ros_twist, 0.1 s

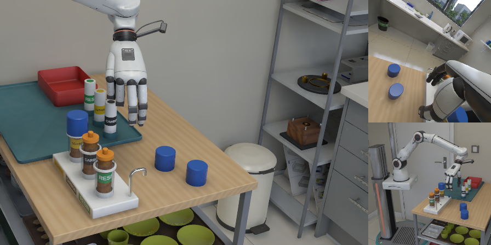R 632 -253 183, 3 -1 -100, -60 -80 -1, 77, tips 21 17 177, 34 115 178, 9 115 178, -14 58 93, -30 56 84. Base. Camera -385 -1318 915, 67 58 -46, 68 -73 8

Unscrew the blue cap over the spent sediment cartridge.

twist: {linear: {x: -0.126, y: 0.094, z: 0.082}, angular: {x: 0.00, y: 0.00, z: -1.81}}
gripper: {position: 0.077}
thumb: {thumb_x: 0.000, thumb_y: 0.000, thumb_z: 0.000}
index: {index_x: 0.000, index_y: 0.000, index_z: 0.000}
middle: {middle_x: 0.000, middle_y: 0.000, middle_z: 0.000}
ring: {ring_x: 0.000, ring_y: 0.000, ring_z: 0.000}
little: {little_x: 0.000, little_y: 0.000, little_z: 0.000}
cmd_vel: {linear: {x: 0.000, y: 0.000}, angular: {z: 0.00}}
